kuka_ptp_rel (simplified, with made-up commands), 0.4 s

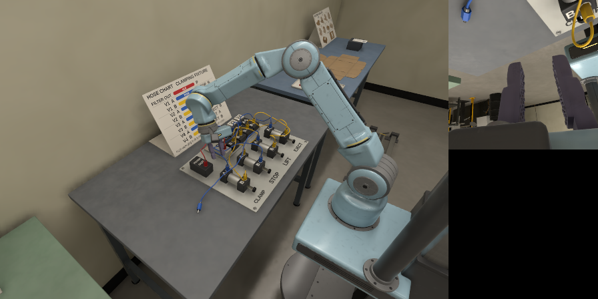R joints 5 40 32 89 -29 86 24, 528 176 171, -38 15 -91, -40 -92 1, 25. Torso joints 510. Base. Camera 111 682 747, 46 -61 -64, -81 -59 -1

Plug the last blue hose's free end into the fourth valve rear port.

PTP_REL {A1 -5.26, A2 13.71, A3 0.58, A4 -11.28, A5 12.33, A6 1.06, A7 9.21}
